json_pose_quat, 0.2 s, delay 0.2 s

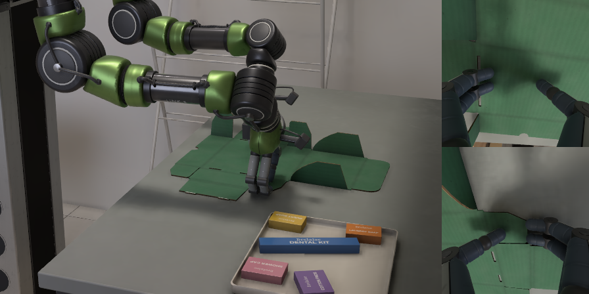R 503 -138 2, 2 12 -99, -13 -98 -12, 27, tips 0 -22 129, 12 22 131, -12 22 130. L 454 53 13, 5 0 -100, -7 -100 0, 62, tips 0 40 139, 12 -39 140, -12 -40 140. Base. Camera 702 -1410 558, -21 91 -35, 97 23 2
{"right": {"position": [0.503, -0.138, 0.002], "rotation": [0.061, -0.996, 0.066, -0.006], "gripper": 0.027, "thumb": [0.000, -0.022, 0.129], "index": [0.012, 0.022, 0.131], "middle": [-0.012, 0.022, 0.130]}, "left": {"position": [0.454, 0.053, 0.013], "rotation": [0.001, -0.999, 0.037, -0.025], "gripper": 0.062, "thumb": [0.000, 0.040, 0.139], "index": [0.012, -0.039, 0.140], "middle": [-0.012, -0.040, 0.140]}, "base": [0.000, 0.000, 0.000]}

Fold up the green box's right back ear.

{"right": {"position": [0.504, -0.134, 0.005], "rotation": [0.063, -0.996, 0.065, -0.005], "gripper": 0.024, "thumb": [0.000, -0.022, 0.130], "index": [0.012, 0.020, 0.131], "middle": [-0.012, 0.020, 0.131]}, "left": {"position": [0.454, 0.054, 0.003], "rotation": [0.000, -0.999, 0.037, -0.026], "gripper": 0.065, "thumb": [0.000, 0.041, 0.140], "middle": [-0.012, -0.041, 0.142]}}
